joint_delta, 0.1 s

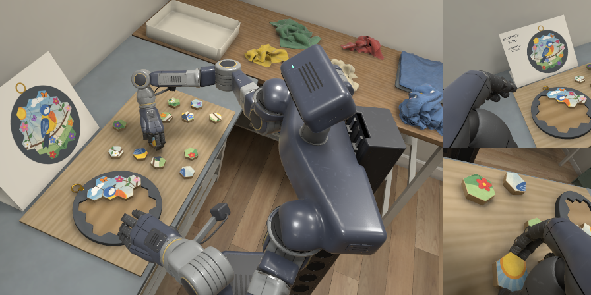R joints 64 76 -92 62 112 -98 -114, 431 -368 29, 0 0 -100, -39 92 0, 45, tips 15 15 124, 23 74 125, 6 75 125, -9 40 63, -21 39 57. L joints 62 76 -23 108 105 -102 28, 377 216 385, -2 -50 -87, -89 41 -21, 96, tips 15 12 123, 21 -106 124, 4 -106 125, -13 -107 122, -28 -104 102. Torso joints 528. Base. Camera 345 646 1122, -11 -67 -73, -99 2 13

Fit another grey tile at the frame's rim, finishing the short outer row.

R504511511513506492516485t500507499i500496500m500496499r500500498l501500497 B500500500
